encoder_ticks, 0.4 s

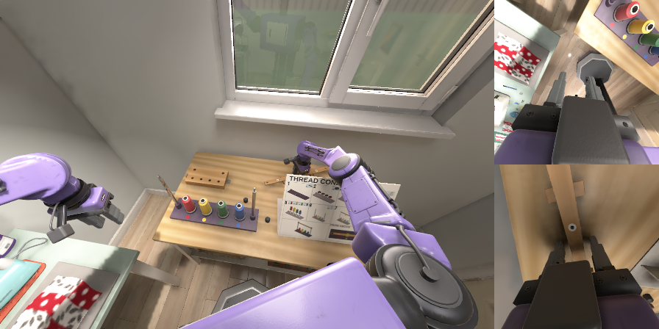R joints 77 35 43 33 -28 -63 97, 579 -479 18, 0 0 -100, -100 4 0, 50. L joints 161 49 18 122 -37 -78 56, 420 284 329, 0 0 -100, -9 -100 0, 40. Torso joints 827. Base. Camera 124 -24 780, 62 -21 -76, -31 -95 0
2928,2448,2535,2427,1730,1330,3151,50,3881,2610,2253,3439,1630,1156,2686,40,827,0,0,2048

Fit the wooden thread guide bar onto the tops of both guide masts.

2928,2449,2534,2427,1730,1331,3151,13,3881,2610,2253,3439,1630,1156,2686,40,827,0,0,2048
